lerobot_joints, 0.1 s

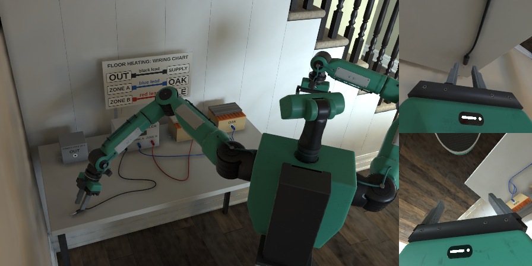R joints 120 17 -89 93 -60 98 -102, 502 5 393, 0 0 -100, 0 100 0, 110. L joints 104 51 107 98 -98 -32 4, -43 828 43, -43 26 -87, -53 -85 1, 32. Torso joints 608. Base. Camera -1062 94 1226, 80 20 -56, 28 -96 6
{"right_j1.pos": 120.4, "right_j2.pos": 17.4, "right_j3.pos": -89.5, "right_j4.pos": 93.2, "right_j5.pos": -60.3, "right_j6.pos": 97.6, "right_j7.pos": -102.1, "right_grip.pos": 100, "left_j1.pos": 104.0, "left_j2.pos": 50.9, "left_j3.pos": 106.8, "left_j4.pos": 97.7, "left_j5.pos": -98.3, "left_j6.pos": -31.9, "left_j7.pos": 3.8, "left_grip.pos": 29, "t1.pos": 607.8, "forward.pos": 0.0, "left.pos": 0.0, "turn_left.pos": 0.0}

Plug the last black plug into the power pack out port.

{"right_j1.pos": 120.4, "right_j2.pos": 17.4, "right_j3.pos": -89.5, "right_j4.pos": 93.1, "right_j5.pos": -60.3, "right_j6.pos": 97.6, "right_j7.pos": -102.1, "right_grip.pos": 100, "left_j1.pos": 103.5, "left_j2.pos": 51.8, "left_j3.pos": 108.9, "left_j4.pos": 96.8, "left_j5.pos": -98.4, "left_j6.pos": -30.3, "left_j7.pos": 4.2, "left_grip.pos": 29, "t1.pos": 607.3, "forward.pos": 0.1, "left.pos": 0.1, "turn_left.pos": 0.0}
